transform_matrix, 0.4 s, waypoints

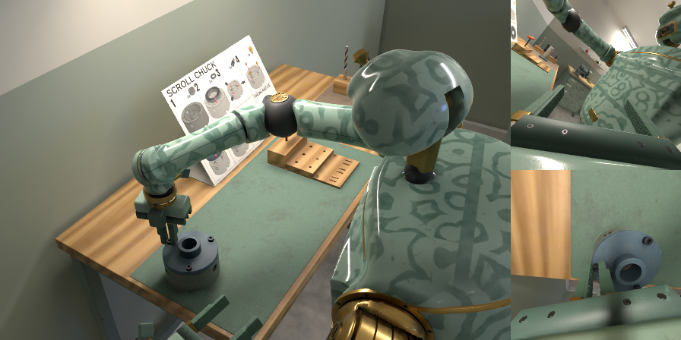R 558 -73 85, 0 0 -100, -99 -17 0, 12. L 301 109 175, -41 -89 21, -75 46 47, 110. Base. Camera 51 568 897, 32 -72 -62, -92 -39 -2
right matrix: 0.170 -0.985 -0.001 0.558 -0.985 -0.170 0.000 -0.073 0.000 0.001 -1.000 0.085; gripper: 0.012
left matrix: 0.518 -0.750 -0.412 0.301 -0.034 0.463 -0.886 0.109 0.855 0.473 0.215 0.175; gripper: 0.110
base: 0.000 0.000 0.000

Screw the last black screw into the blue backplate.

right matrix: -0.680 -0.733 -0.005 0.558 -0.733 0.680 -0.003 -0.073 0.006 0.002 -1.000 0.084; gripper: 0.000
left matrix: 0.518 -0.750 -0.412 0.300 -0.034 0.463 -0.886 0.109 0.855 0.473 0.214 0.175
